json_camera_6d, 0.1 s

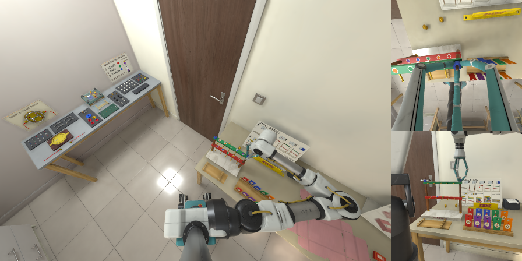R 384 186 949, 1 49 87, 31 83 -47, 16, tips 0 -14 198, 13 8 199, -11 7 199. Base. Camera 1195, -1 -53 -85
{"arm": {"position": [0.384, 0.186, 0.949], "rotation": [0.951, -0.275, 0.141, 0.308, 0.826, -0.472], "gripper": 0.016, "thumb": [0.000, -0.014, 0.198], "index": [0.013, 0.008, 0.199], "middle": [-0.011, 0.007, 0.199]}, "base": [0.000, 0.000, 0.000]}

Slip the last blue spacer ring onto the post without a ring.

{"arm": {"position": [0.385, 0.188, 0.953], "rotation": [0.951, -0.274, 0.141, 0.308, 0.826, -0.472], "gripper": 0.001, "thumb": [0.000, -0.004, 0.195], "index": [-0.005, -0.002, 0.192], "middle": [0.006, 0.000, 0.193]}, "base": [0.000, 0.000, 0.000]}
